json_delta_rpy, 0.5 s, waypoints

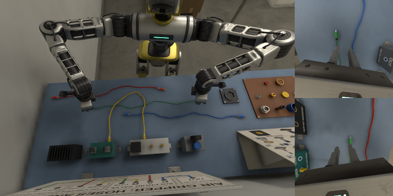R 443 -367 977, 12 -29 -95, -92 -40 1, 28. L 360 225 975, 4 19 -98, 99 -10 2, 28. Base. Camera 654 -23 1670, -38 -4 -93, -8 100 -1

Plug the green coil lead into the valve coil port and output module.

{"right": {"position": {"x": -18.9, "y": -17.2, "z": -26.5}, "rotation": {"roll": -0.6, "pitch": -0.9, "yaw": -14.9}}, "left": {"position": {"x": -30.7, "y": 40.1, "z": -27.6}, "rotation": {"roll": 1.7, "pitch": 1.2, "yaw": 14.5}}, "base": {"forward": 0.1, "left": 0.0, "turn_left": 0.0}}
